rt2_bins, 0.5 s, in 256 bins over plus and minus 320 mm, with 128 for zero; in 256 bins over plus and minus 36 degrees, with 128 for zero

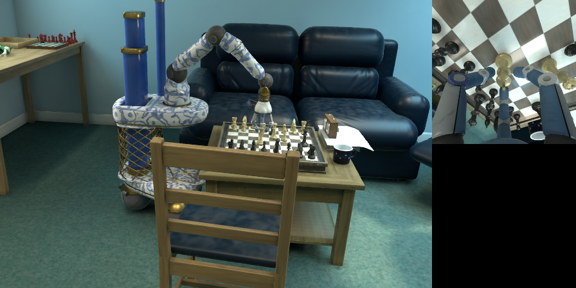R 530 -138 139, 0 1 -100, 88 48 0, 36, tips 0 -26 147, 23 13 147, -22 13 147. Base. Camera 471 -2176 839, -8 93 -36, 99 10 3

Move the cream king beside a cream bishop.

0 128 128 126 128 128 128 223 128 131 128 125 127 128 130 127 128 128 128 128
